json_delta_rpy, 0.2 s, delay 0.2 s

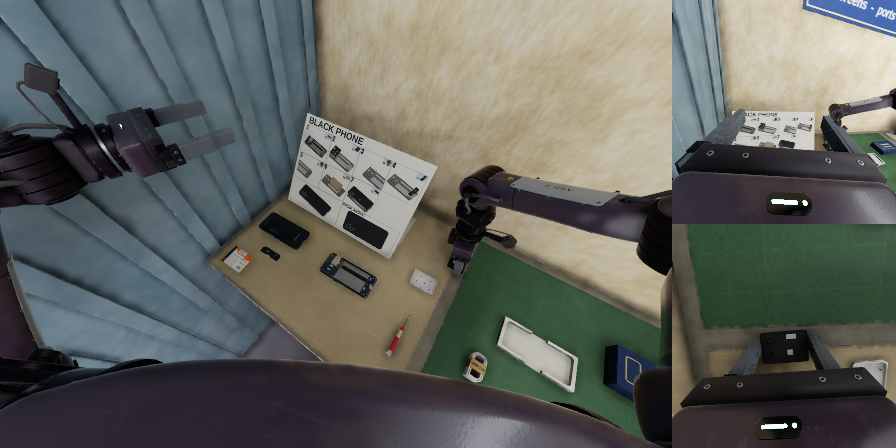R 493 -339 866, -11 -22 -97, -88 47 0, 67. L 460 236 1303, 69 -72 -7, -71 -70 7, 110. Base. Head 5 54. Camera 128 7 1514, 58 5 -81, 9 -100 0

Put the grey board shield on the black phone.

{"right": {"position": {"x": -3.6, "y": 8.6, "z": 14.9}, "rotation": {"roll": 1.4, "pitch": 0.5, "yaw": 4.0}, "grip": 0.59}}
